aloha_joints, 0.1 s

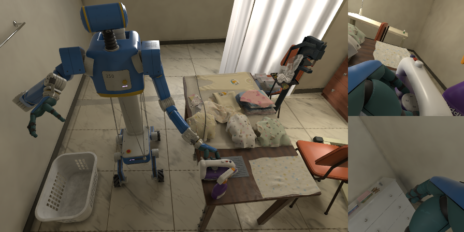R joints 35 61 -10 143 27 -97 139, 546 -231 1214, 80 47 -37, 47 -88 -11, 96, tips 15 -12 123, 21 106 124, 4 106 125. L joints 5 11 20 89 -31 -39 116, 605 517 835, 88 6 -48, 7 -100 0, 20, tips 16 -23 124, 15 -73 126, 6 -44 73. Torso joints 629. Base. Camera 1131 221 1837, -68 9 -73, 12 99 0
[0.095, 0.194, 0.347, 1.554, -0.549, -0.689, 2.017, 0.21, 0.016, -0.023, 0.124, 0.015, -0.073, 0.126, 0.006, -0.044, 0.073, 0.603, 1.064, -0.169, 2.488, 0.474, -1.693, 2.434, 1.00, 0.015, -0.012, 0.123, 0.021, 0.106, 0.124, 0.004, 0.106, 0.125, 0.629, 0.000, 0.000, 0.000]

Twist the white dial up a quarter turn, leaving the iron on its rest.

[0.038, 0.323, 0.292, 1.547, -0.293, -0.604, 1.891, 0.05, 0.017, -0.039, 0.121, 0.017, -0.055, 0.121, 0.006, -0.044, 0.070, 0.607, 1.063, -0.172, 2.486, 0.474, -1.694, 2.434, 1.00, 0.015, -0.012, 0.123, 0.021, 0.106, 0.124, 0.004, 0.106, 0.125, 0.629, 0.000, 0.000, 0.000]
